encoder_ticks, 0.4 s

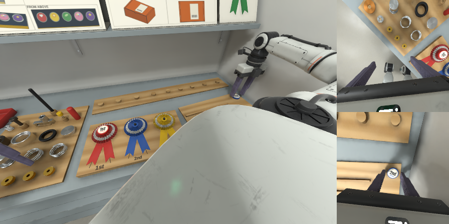R joints 88 121 -86 85 91 -93 0, 135 -712 33, 0 0 -100, -60 -80 0, 55. L joints 118 34 -105 100 -67 88 -100, 441 139 132, 0 0 -100, 30 -95 0, 128. Torso joints 286. Base. Head -52 46. Camera 120 -63 416, 43 -55 -72, -78 -62 0
3048,3428,1074,3010,3082,995,2052,55,3395,2434,859,3187,1291,3048,915,128,286,0,0,2048,1460,2570

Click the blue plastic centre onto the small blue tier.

3051,3428,1048,3010,3082,1018,2058,55,3395,2434,859,3187,1291,3048,915,128,286,0,0,2048,1461,2570
